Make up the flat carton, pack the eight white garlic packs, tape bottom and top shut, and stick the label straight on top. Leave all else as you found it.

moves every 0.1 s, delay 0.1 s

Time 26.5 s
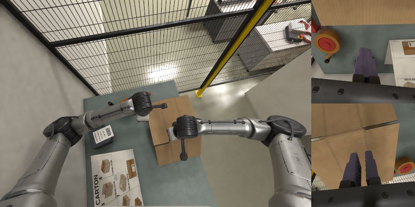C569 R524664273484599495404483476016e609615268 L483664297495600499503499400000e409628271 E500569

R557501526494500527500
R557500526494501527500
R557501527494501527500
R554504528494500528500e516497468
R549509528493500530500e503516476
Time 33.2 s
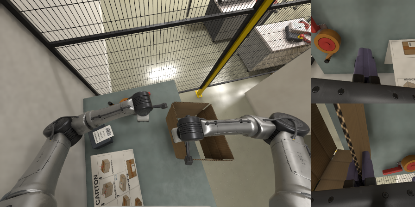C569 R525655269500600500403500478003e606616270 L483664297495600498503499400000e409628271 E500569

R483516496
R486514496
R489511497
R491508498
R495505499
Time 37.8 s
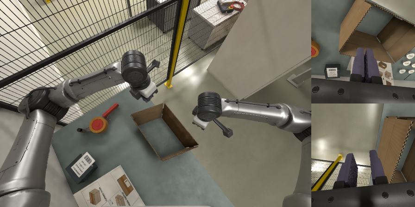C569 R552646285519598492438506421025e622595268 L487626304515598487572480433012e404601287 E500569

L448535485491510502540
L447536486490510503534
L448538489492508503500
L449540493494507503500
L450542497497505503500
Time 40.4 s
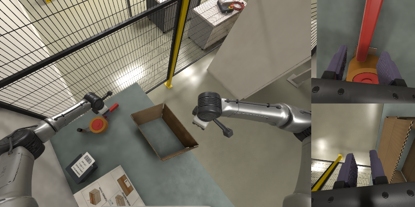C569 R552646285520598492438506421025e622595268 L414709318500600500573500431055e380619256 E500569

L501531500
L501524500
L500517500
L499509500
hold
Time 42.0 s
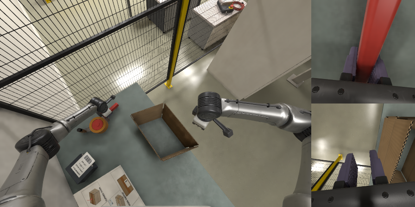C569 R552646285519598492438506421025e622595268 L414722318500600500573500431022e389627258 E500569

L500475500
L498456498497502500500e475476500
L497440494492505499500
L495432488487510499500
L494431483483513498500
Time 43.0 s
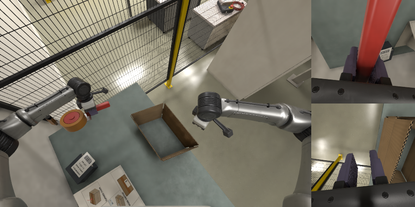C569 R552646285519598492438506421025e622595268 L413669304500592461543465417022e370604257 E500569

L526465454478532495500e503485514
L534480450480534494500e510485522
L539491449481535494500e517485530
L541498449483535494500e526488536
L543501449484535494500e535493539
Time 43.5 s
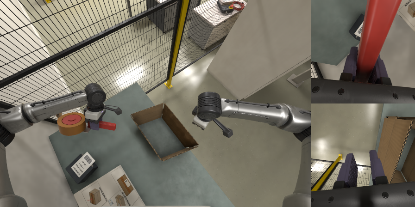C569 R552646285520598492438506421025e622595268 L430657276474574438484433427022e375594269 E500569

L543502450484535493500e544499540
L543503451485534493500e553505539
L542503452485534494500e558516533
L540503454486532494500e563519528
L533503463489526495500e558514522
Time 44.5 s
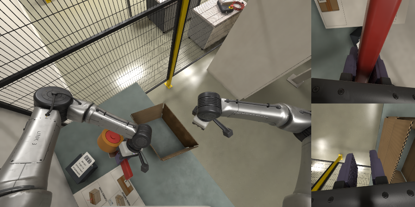C569 R552646285520598492438506421025e622595268 L458660244440561448435425486022e412602290 E500569

hold
L500499501
R500495500e500495500 L500494501e502494501
R500488500e500487500 L500487501e502487501
R500479501e500480500 L500479501502500501500e501480501
R500474500e500477500 L500473501e500476501
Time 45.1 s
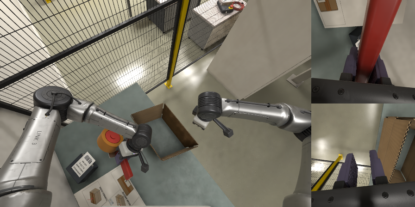C569 R552645285520598492438506421025e622593268 L458659244440561449436425486022e412600290 E500569

R500474500e500477500 L500473500e501476501
R500477500e500478500 L500476500e501477501
R500479500e500479500 L500478500e501478501
R499480500e500479500 L500479501e501479501
R499481500e500480500 L500481501e502479500
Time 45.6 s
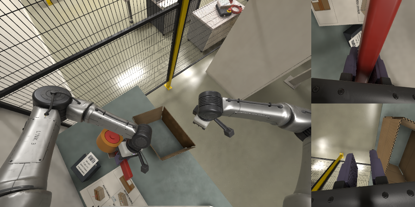C569 R552644285520598492438506421025e622594269 L458658244440561449436425485022e412601290 E500569

R500487500e499483499 L500486501e502483499
Le502491499
hold
hold
hold
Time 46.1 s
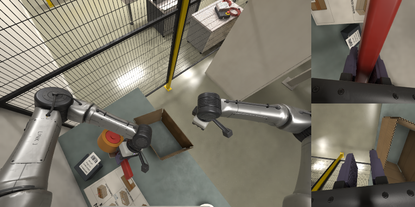C569 R552646284520598492438506421025e622595268 L458660244440561449436425485022e413602290 E500569

hold
B499499503
B496497514
B491494531
B487490549
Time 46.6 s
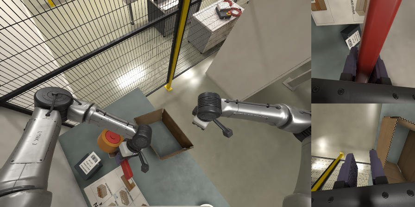C569 R552646285520598492438506421025e622595268 L458660245440561449436425485022e412602290 E500569

B484488559
B482489560
B484492551
B489495536
B495498516
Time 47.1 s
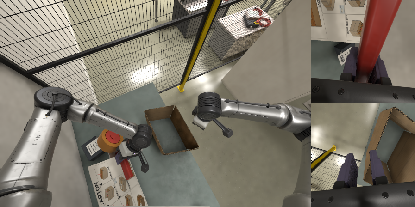C569 R552646284519598491438505421025e622595268 L458660244440561449436425485022e412602290 E500569

R500499501
hold
hold
hold
hold
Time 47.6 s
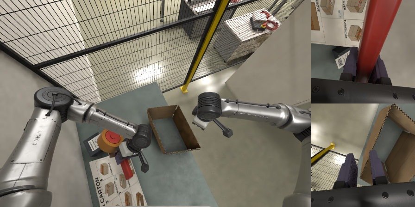C569 R552646285519598492438506421025e622595268 L458660244440561449436425485022e412602290 E500569

L509507498504497496500
L520517495507493491500
L534530490512488484500
L545539488516484478500
L553545487518482474500
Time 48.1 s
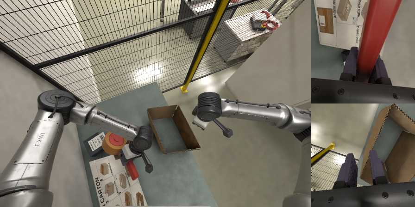C569 R552646285520598492438506421025e622595268 L465667242453573450429435473022e413606288 E500569

L555546487519481473500
L556545488519481473500
L555544488519480473500
L555543489519479475500
L554542489518477478500
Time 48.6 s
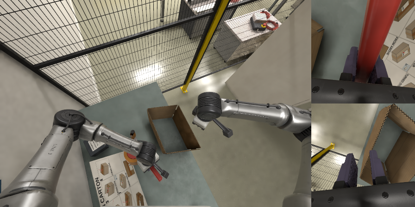C569 R552646285520598492438506421025e622595268 L493691236508595470424487436022e414626275 E500569

L552540490515472485500
L548538491511467492500
L541533492505464501500
L533528494499463509500
L526523496495464514500
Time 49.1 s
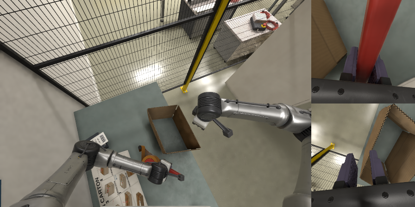C569 R552646284520598492438506421025e622595268 L518712231536593504466517408022e425649247 E500569

L521520496493465516500
L519519495491466516500
L519521495491468515500
L514528496493476512500
L508534498495485508500e533498489
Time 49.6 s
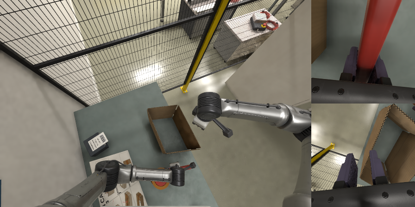C569 R552646285520598492438506421025e622595268 L531725228505600504530502405022e452657226 E500569

R499500500 L502535499497493505500
L501531500
L501522499
L499513500
L499505501e503500496
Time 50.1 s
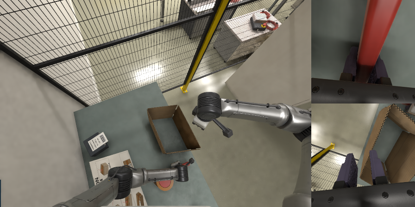C569 R552646284520598492438506421025e622595268 L533741228500600501539501408022e461656224 E500569

Le501500496
hold
L500499499499500500500
hold
hold
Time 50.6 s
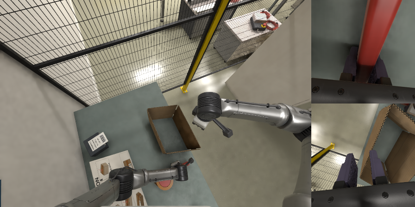C569 R552646285519598492438506421025e622595268 L532742228500600501538501408022e461656222 E500569

L500499500
hold
hold
L501500501
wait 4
R500500500500500500475 L500500500500500499540
L500500500500500499540
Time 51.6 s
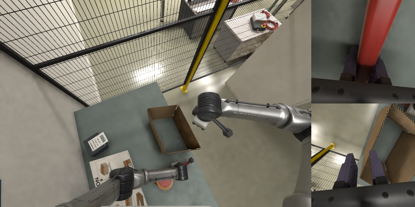C569 R552646284519598492438506421025e622595268 L532743228500600500538500408022e462656223 E500569

L500500500500500500540
L500500499500500500539
hold
hold
hold
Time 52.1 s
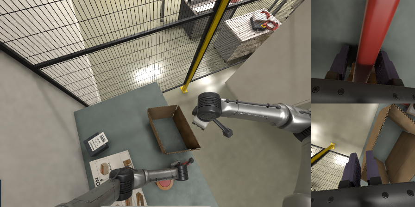C569 R552646284519598492438506421009e622595268 L533742228500600500539500408053e462656222 E500569

hold
L500495500
L500486500
L499470501
L498454501
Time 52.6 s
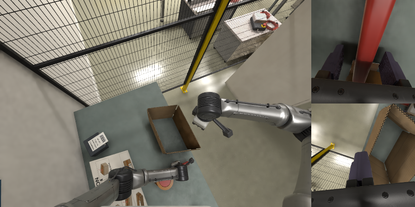C569 R552646284519598492438506421000e622595268 L533740228500600500538500408065e460656223 E500569

L493443500498498501500e474503508
L485440499497495503500e474502508
L475442499495492505500
L466446497494489506500
L458451496492486508500
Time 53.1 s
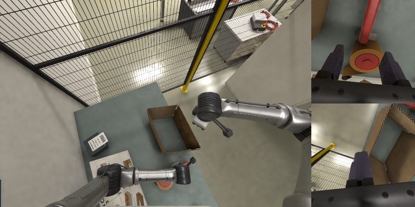C569 R552646285519598492438506421000e622595268 L527712228497600496544498410065e447657226 E500569

L452456495491485509500
L449458496490484509500
L448459496490483509500e462494514
R496499503501497502500 L449459499490484509500e457484548
R489497511504491506500 L449459507491485510500e456475563
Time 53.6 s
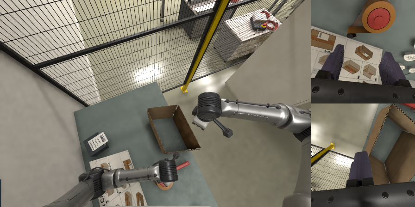C569 R552646284519598492438505421000e622595268 L503689225487597478567492426065e429657224 E500569

R480496518508483510500 L454461517492489508500e460468562
R472495523511476515500 L464465532495493505500e466460565
R467494526513472517500 L478473548499499501500e476452570
R466494525513470518500 L493483559502505498500e488445572
R468497517511468517500 L504492564504510495500e499440568
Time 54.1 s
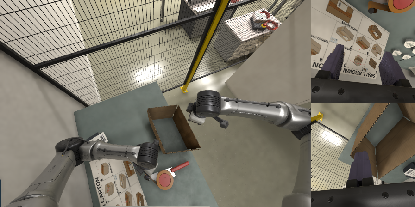C569 R541644294499600509465509407000e621594270 L483670237483593468579493438065e410640257 E500569

R473502506508467516500 L512497565507512494500e506449552
R484511488504468511500 L516500565508513493500e509465533
R499521465499473503500 L518502564508514493500
R512527449494480495500 L518502565508514492500
R520528444491487490500 L518501565508514492500
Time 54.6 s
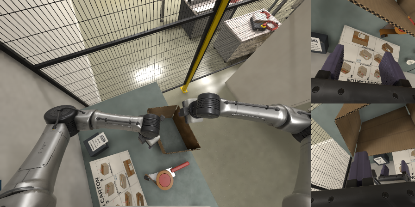C569 R531649289473596509520515403000e623597266 L489669274488598483561494421065e414616282 E500569

R525528443490492487500 L517501564508514492500
R527527443489494486500 L517501562509513493500
R527527443489494485500 L514501553508511494500
R527526445490494485500 L511501539506508495500
R522522452492495488500 L506501523503505497500
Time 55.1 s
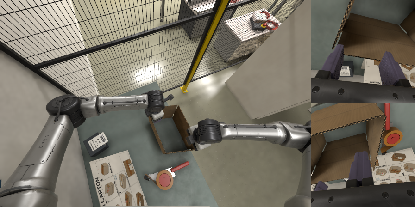C569 R543662263493599490534493406000e626602260 L497669303497600497542498409065e419611287 E500569

R516516465494497491500e500508495 L503501509
R510509480496498494500 L501500502501501499500
R504503492
hold
R500500500
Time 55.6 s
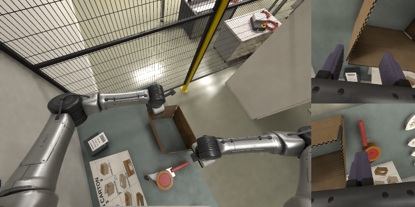C569 R550669247508598481537479410000e626606257 L499669309500600500538500407065e421610288 E500569

hold
hold
R504504500501498501500 L500506499500499500529
R507509500504497502500 L501512497500498500500
R505520501509498504500 L501516496500498500500
R501528502513499505500 L501516497
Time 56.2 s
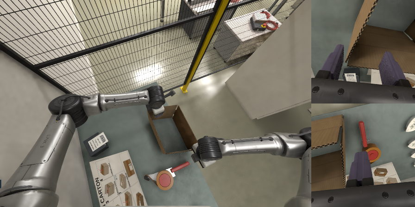C569 R552671247507598483540482410000e627605255 L499671308500600500539500408065e421611287 E500569

R499526502512500505500 L500517499500499500500
R499518503508500504500 L500516498
R497509509504500502500 L503511493
R493504515502500501500 L506505486
R490501522 L509501480
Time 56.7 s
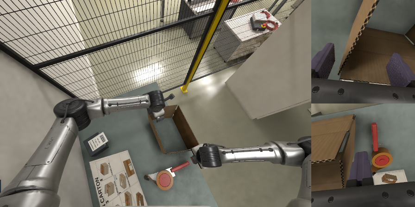C569 R551681249500600499541499409000e628609251 L500679305500600500540500409094e423616285 E500569

R488502526 L510502477
R488506527 L511505476
R488510526 L511508476
R489515524 L510511477
R490520523 L510514477
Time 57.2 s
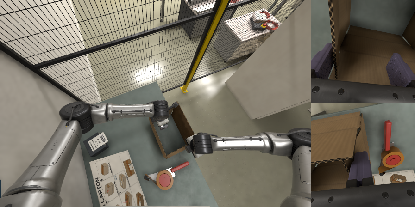C569 R545684262500600500541500409000e621611258 L505681294500600501541501409094e426621282 E500569

R491525519 L509518477
R493527515 L508519478
R496525511 L507520480
R497520507 L507519483
R498512504 L507518486
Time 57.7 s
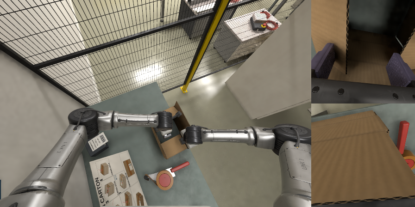C569 R541695270500600500541500409000e616616261 L509689285500600501541501409094e429626279 E500569

L505516489
L503514491
R500501501 L502511493
R500494501e501495503 L501507496
R500484500e504490505
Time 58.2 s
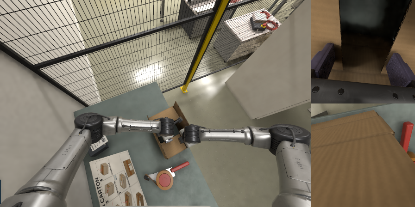C569 R541697271500600500541500409000e614617261 L511696280500600501541501409094e432630276 E500569

R501467500
R501454499 L500502499
R500448500
R500450499
R500461499
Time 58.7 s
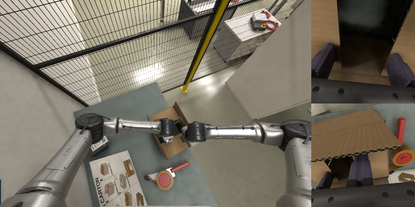C569 R541677272500600500541500409000e619607264 L511697280500600500541500409094e432630275 E500569

R500474499
R500488499
hold
R500500499
hold
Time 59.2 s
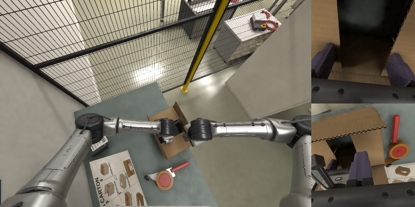C569 R541667272500600500541500409000e621604265 L511697280500600500541500409094e432630275 E500569

R500500501
R499500510498500504500
R498501522496500508500
R497502539493499514500
R495501553491499519500
R495500559490499522500
